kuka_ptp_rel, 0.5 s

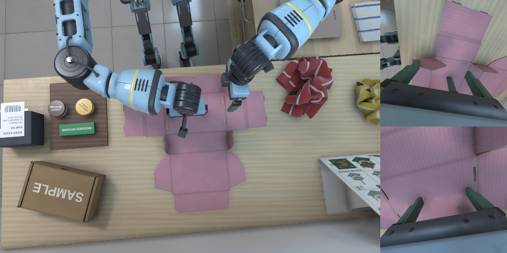R joints 124 8 -91 76 -87 90 -105, 549 1 15, 2 0 -100, -13 -99 0, 104. L joints 143 37 -104 103 -75 79 -35, 518 149 87, 11 -9 -99, 98 -14 12, 110. Torso joints 364. Base. Camera 695 -34 860, -12 4 -99, 21 98 2

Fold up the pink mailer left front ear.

R: PTP_REL {A1 0.06, A2 0.04, A3 0.02, A4 0.17, A5 0.00, A6 0.03, A7 0.13}
R: GRIP(104.4)
L: PTP_REL {A1 -1.79, A2 -2.89, A3 0.54, A4 -6.57, A5 -3.98, A6 -2.54, A7 -2.85}
